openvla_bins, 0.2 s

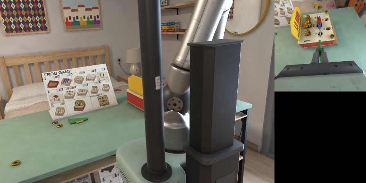R 265 -74 1120, -31 50 81, 88 -17 44, 7. Base. Camera 502, -7 -95 -29

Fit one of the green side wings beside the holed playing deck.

116 129 132 121 108 85 1 128 128 128
